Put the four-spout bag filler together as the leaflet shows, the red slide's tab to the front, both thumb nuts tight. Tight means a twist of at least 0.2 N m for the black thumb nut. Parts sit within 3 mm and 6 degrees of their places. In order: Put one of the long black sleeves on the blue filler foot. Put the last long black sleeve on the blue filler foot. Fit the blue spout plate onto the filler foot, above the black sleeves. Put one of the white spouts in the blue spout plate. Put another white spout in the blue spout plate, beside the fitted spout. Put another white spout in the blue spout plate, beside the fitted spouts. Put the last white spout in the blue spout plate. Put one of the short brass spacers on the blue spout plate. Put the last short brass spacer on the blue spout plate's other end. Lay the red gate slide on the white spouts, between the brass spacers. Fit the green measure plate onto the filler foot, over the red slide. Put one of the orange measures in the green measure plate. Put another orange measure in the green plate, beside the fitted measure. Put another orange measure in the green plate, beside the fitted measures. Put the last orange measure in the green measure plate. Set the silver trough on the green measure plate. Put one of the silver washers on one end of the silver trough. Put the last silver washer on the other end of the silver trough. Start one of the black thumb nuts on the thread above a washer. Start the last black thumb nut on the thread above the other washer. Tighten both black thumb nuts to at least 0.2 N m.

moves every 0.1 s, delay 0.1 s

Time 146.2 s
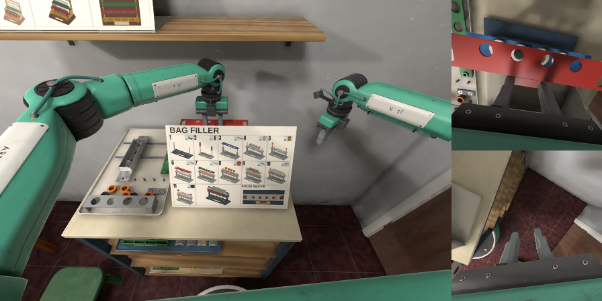C546 R592622380500600500580500560027e641559300 L486613390500600495600500499043e419552328

L499520498
L500524498
L499520499500500500500
L499513499
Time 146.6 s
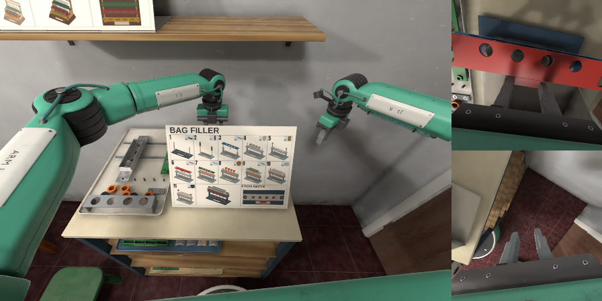C546 R592622380500600500580500560027e641559300 L486622390499600495600500499043e420556328

L499507499
L499505498
L499503498
hold
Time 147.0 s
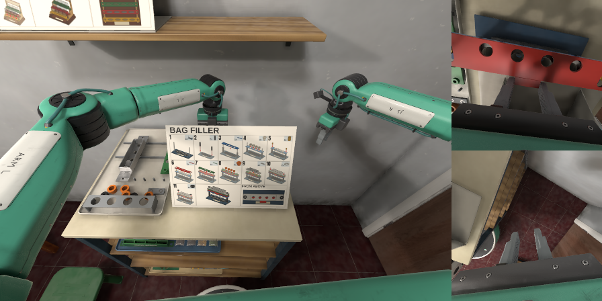C546 R592622380500600500580500560027e641559301 L486626390499600495600501499043e420558329

hold
hold
L499502499
L499505499
L499505499
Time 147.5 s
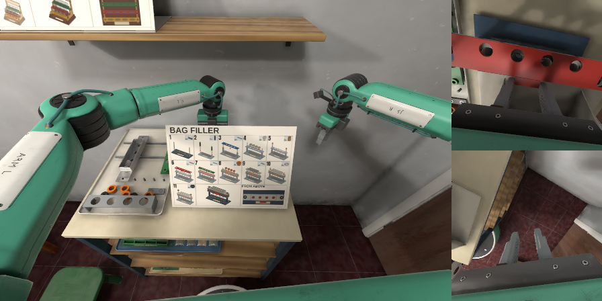C546 R592622380500600500580500560027e641559301 L486627390499600495600500499043e420559329

hold
hold
L499499499499500500510
L499499499499500500508
L499499499500500500500
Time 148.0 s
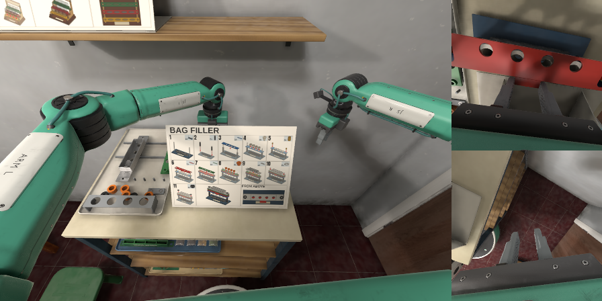C546 R592622380500600500580500560027e641559301 L486628390500600494600500499050e420559329

hold
L498497498
L496490499500497500500
L491482501501492500500
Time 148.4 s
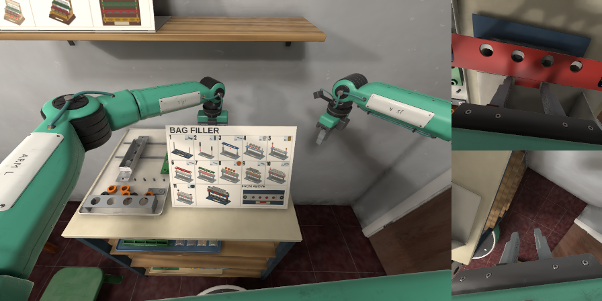C546 R592622380500600500580500560027e641559301 L486628390499600494600500499051e420559329

L480480503501483501500
L468483504501473501484
L461484506501467501500
L460484506501466502500
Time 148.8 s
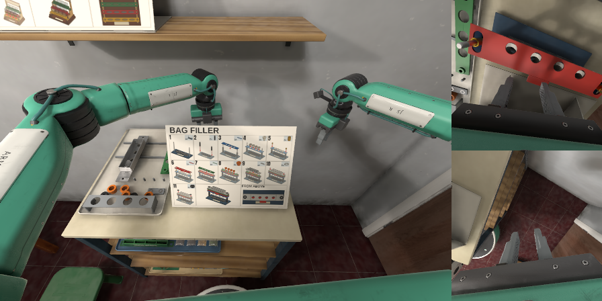C546 R592622380500600500580500560027e641559301 L478621392500600495597501523037e414555327

L460484506501465502500
L461485506502465501500
L462489506502466501500e481492493
L463492506501468501500e485494494
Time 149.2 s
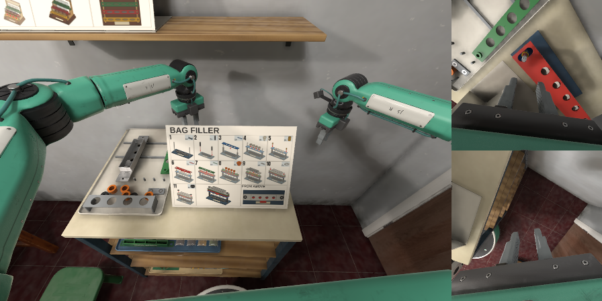C546 R592622380500600500580500560027e641559300 L462615395500600497574502568035e403551324

L468496505501472501500e488498495
L473503504501477500500e490502496
L480515502501483500500
L483529501500486500500
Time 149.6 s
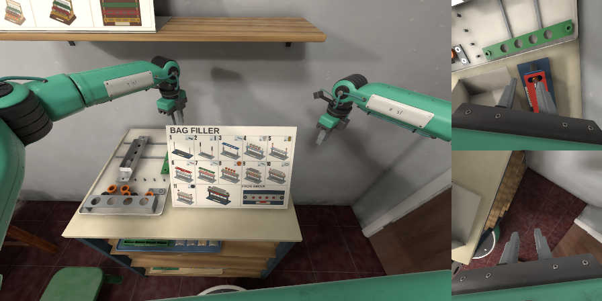C546 R592622380500600500580500560027e641559301 L449613397500600499540501592035e396549321

L483543501500485500500
L480550503501483500500
L478552502501483500500
L480549501501483500500
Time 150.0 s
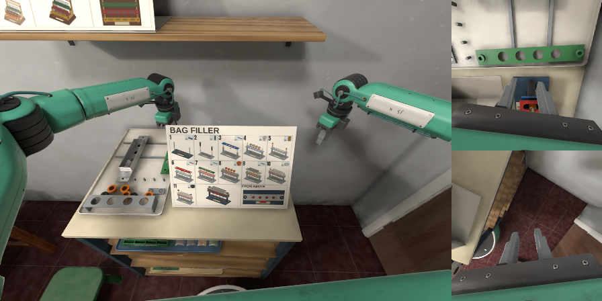C546 R592622380500600500580500560027e641559300 L442630399500600499518501598035e394557320

L485539501501487500500
L491527500501492500500
L496513499
hold
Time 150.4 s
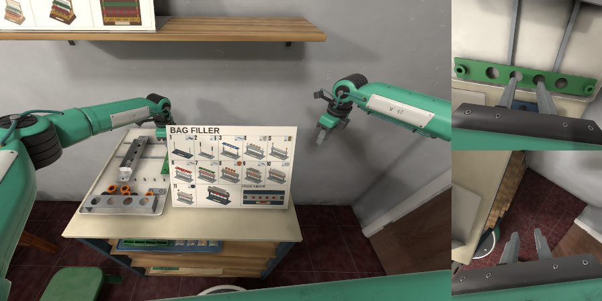C546 R592622380500600500580500560027e641559300 L435647400500600500499500600035e393566320

L499498499
hold
hold
hold
L500505500
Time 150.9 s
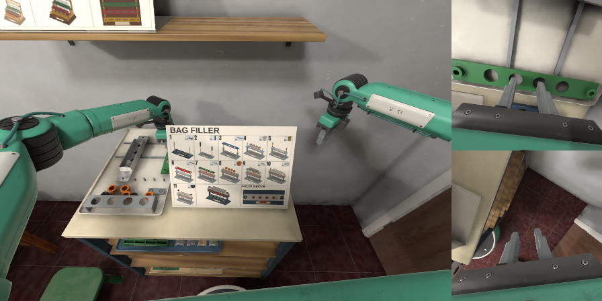C546 R592622380500600500580500560027e641559300 L435648400500600500498500600035e393567320

L500511500
L500512499
L499509499
L499504499
